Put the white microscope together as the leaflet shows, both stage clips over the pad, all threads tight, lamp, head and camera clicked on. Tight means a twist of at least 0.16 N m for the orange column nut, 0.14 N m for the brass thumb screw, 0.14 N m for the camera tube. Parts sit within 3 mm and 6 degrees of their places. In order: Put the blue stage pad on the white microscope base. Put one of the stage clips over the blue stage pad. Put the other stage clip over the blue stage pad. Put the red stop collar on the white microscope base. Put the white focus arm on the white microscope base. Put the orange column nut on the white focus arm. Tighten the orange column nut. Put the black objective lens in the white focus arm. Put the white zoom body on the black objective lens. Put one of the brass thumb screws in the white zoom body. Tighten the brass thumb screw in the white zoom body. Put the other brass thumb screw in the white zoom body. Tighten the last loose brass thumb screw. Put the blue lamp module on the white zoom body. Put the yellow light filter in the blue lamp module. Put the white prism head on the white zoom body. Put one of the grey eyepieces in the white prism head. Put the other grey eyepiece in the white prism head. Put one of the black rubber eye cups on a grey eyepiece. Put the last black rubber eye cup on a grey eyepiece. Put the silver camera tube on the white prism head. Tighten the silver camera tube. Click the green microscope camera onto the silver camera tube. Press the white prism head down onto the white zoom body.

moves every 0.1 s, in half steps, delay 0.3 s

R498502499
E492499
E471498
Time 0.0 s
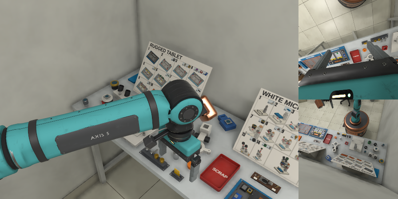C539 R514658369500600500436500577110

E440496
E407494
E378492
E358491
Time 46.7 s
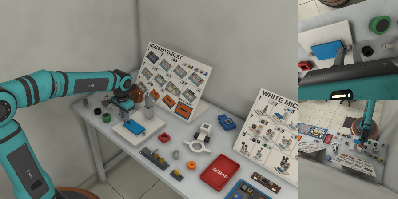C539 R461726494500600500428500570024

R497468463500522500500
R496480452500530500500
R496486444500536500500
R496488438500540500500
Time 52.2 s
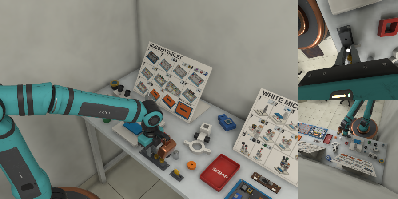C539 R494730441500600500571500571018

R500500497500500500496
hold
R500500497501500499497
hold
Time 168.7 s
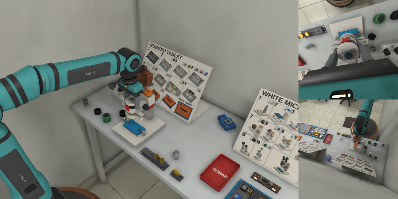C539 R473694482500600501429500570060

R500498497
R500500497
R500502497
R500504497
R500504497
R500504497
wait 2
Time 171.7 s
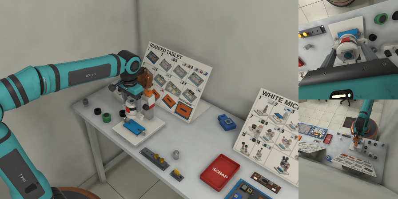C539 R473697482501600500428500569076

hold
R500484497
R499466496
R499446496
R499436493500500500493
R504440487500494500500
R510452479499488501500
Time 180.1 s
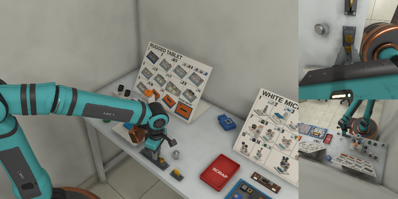C539 R500728436500600500453500412019

R492394520500490500500
R485394537500484500500
R481400552500478500500
R474408563501474502500
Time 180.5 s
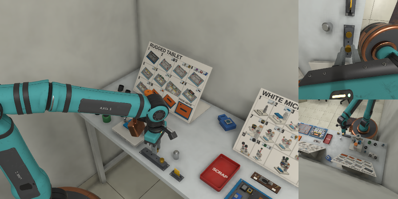C539 R499716436500600500454500411019

R469416570503470501500
R468426572503470501500
R469436572502470499500
R469450573500470500500
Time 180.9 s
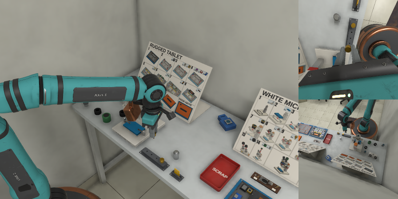C539 R497699444500600500464500407019

R464464574500470500500
R464478574502472500500
R464490570502476500500
R470504560502480500500
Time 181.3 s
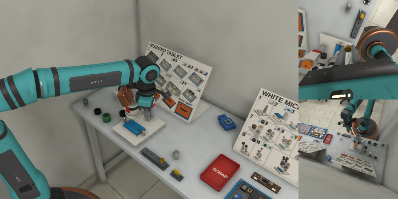C539 R491687458500600500483500401019

R475516546502484500500
R483530529
R490538512
R496538504
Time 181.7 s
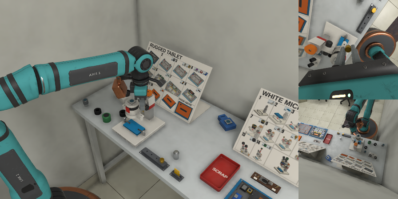C539 R485686470501600500497500400019

R498530498
R500518498
R500510496
hold
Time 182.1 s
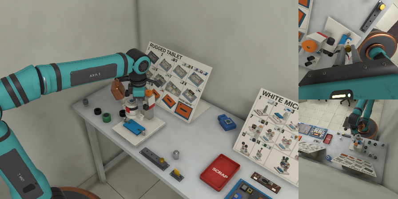C539 R483692473501600501500501400019

R500502496
hold
R500502498
hold
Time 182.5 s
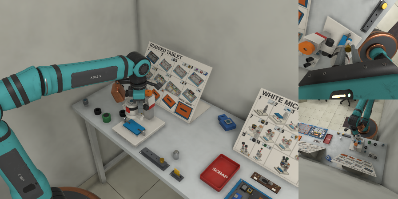C539 R483694473501600501500501400019

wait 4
R500500496500498502500
R498504496
R498506496
R498508498
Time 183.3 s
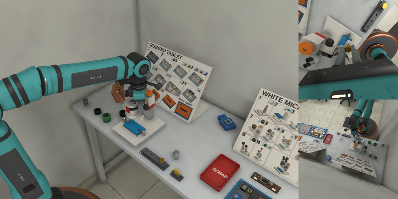C539 R483694473501600501500501400019

hold
R500504498
hold
hold
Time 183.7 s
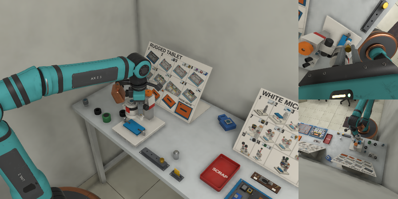C539 R483695473500600501501501400019

hold
hold
hold
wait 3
R500502498
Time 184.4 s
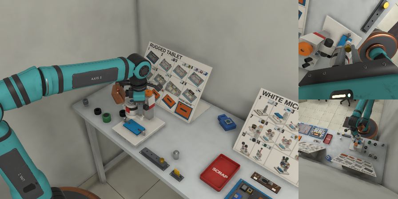C539 R483696473500600501501501400019

hold
R500504498
hold
R500504496
hold
R498504496
R498502496
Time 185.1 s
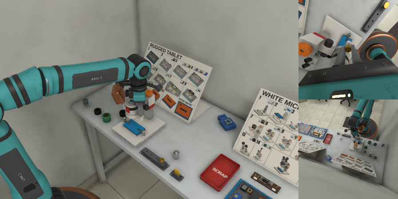C539 R483696473500600501501501400019

hold
hold
hold
hold
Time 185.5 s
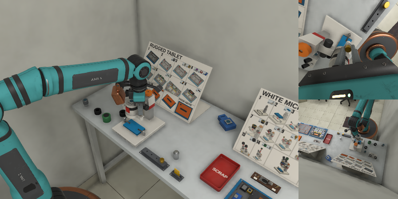C539 R483697473500600501501501400019

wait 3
R502502496
hold
R500502498
hold
R498502498
hold
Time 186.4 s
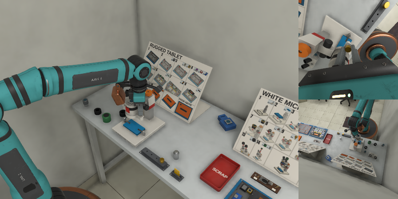C539 R483697472500600501501501400019

R500502498
hold
hold
R500500496
hold
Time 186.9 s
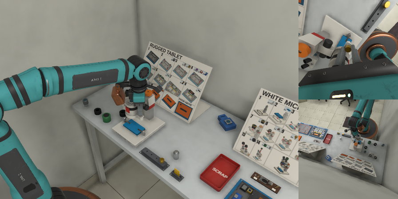C539 R483698473500600501501501400019

hold
hold
hold
R500500498
R500502498
R500504498
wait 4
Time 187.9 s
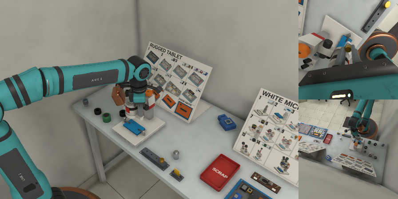C539 R483698473500600501501501400019

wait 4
R500502496500504500500
R500502496500510500500
R500502498500524500500
R500502498500538500500
R500502498500556500500
R500502498500570500500
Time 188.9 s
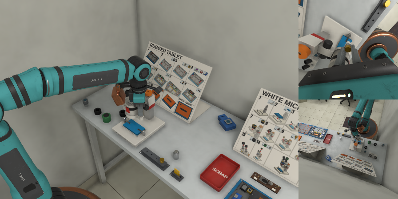C539 R483698473500600501495501400019

R500502498500584500500
R499502498501592502500
R501502497501596502500
R501502497501598502500
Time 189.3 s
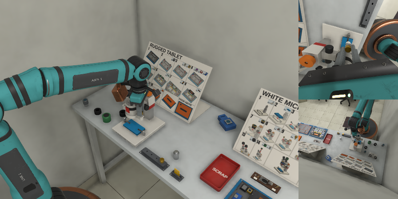C539 R483698473500600501460501408019

R502502499500598500500
R501502499500596500500
R501502498500590500500
R501502498500580500500
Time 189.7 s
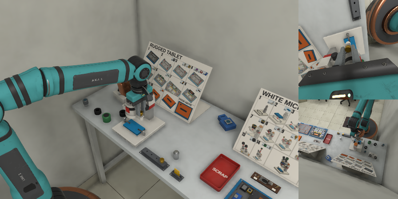C539 R483698473500600501418500443019

R501502498500566500500
R500502498500550500500
R500502498500530500500
hold
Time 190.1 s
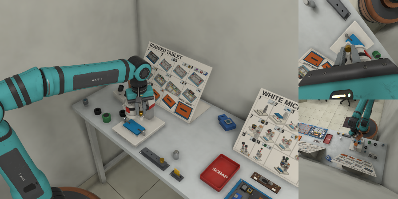C539 R483698473500600501402500482019

hold
hold
hold
R500502498502502502500
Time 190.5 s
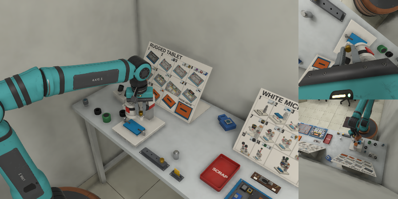C539 R483698473500600500400500499019

R498502498504506504500
R498502498506508506500
R500502498506512506500
R500502498506518506500
R500502498504524506500
R500502498502532506500
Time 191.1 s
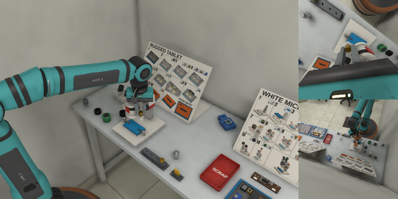C539 R483698473498600502400498502019

R500502498501544506500
R500502498499568504500
R500502498497592505500
R499502498495608506500
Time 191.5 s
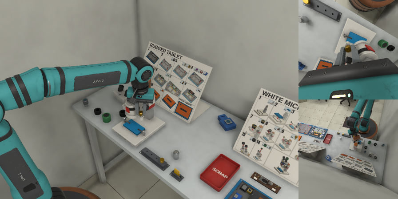C539 R483698473496600505402495516019

R499502498494616507500
R501502497496618508500
R500502497496620507500
R500502497495620506500
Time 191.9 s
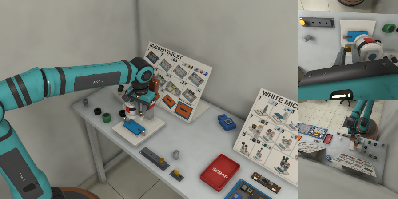C539 R483698473496600505417493556019

R499502497495620506500
R501502496494618507500
R500502496493618507500
R502502496494618508500
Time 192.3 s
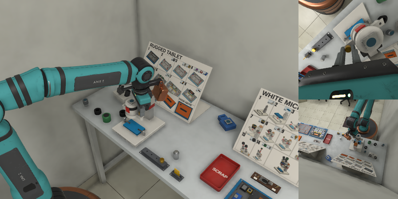C539 R484698472495600505471493596019

R501502496493620508500
R501500497494620507500
R501500497493618507500
R499500496493618507500
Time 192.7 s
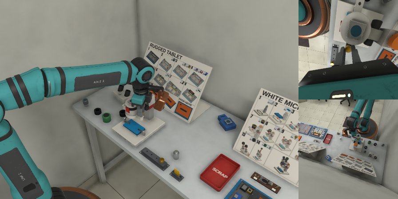C539 R483699472495600505538497593019

R498500496493614505500
R499500497495596504500
R499500497496572505500
R498500498497542504500
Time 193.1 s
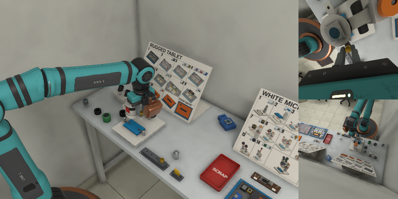C539 R483699472495600505588502548019

hold
hold
hold
hold
